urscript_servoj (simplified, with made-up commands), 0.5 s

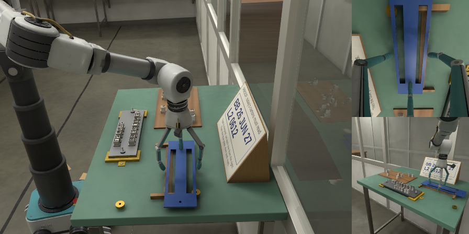R joints 69 64 -95 85 85 -63 -114, 543 -484 27, 2 6 -100, -73 68 3, 115, tips 0 -64 200, 55 32 200, -55 32 200. Torso joints 522. Base. Camera 382 -1311 680, 16 85 -50, 98 -21 -5
servoj([1.1998, 1.1159, -1.6602, 1.4915, 1.4765, -1.1013, -1.9936])
rq_move(88)
set_thumb([0.000, -0.064, 0.200])
set_index([0.055, 0.032, 0.200])
set_middle([-0.055, 0.032, 0.200])
set_torso([0.522])
set_base([0.000, 0.000, 0.0000])

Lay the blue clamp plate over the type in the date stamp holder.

rq_move(116)
set_thumb([0.000, -0.057, 0.200])
set_index([0.050, 0.029, 0.200])
set_middle([-0.041, 0.023, 0.200])
set_base([0.000, 0.000, 0.0002])
